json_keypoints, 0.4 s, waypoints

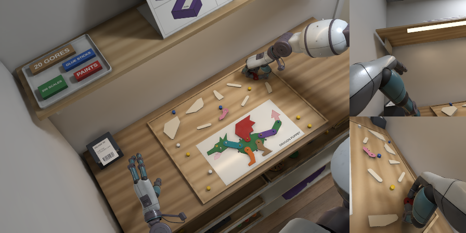R 737 -432 16, 1 0 -100, 86 52 0, 9, tips 24 36 133, 26 77 135, 9 54 88. L 661 268 170, 74 -54 -40, -52 -9 -85, 119, tips 22 14 152, 30 -130 154, 6 -130 154. Base. Camera 26 432 1402, 50 -27 -83, -65 -74 -16
{"right": {"points": [736.0, -431.8, 136.3, 724.3, -439.8, 16.2, 749.4, -424.7, 16.4], "thumb": [23.9, 35.6, 133.1], "index": [26.3, 76.8, 135.4], "middle": [8.9, 53.7, 88.4]}, "left": {"points": [571.7, 333.1, 218.3, 624.1, 261.9, 111.5, 697.0, 274.7, 229.2], "thumb": [21.5, 13.6, 151.9], "index": [29.9, -129.6, 153.6], "middle": [5.8, -130.2, 154.5]}, "base": [0.0, 0.0, 0.000]}

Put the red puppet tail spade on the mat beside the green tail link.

{"right": {"points": [705.2, -415.8, 169.6, 697.5, -421.4, 49.5, 714.6, -411.1, 49.6], "thumb": [24.9, 38.6, 132.1], "index": [27.3, 72.8, 134.4], "middle": [8.9, 54.0, 83.0]}, "left": {"middle": [5.8, -130.1, 154.5]}}
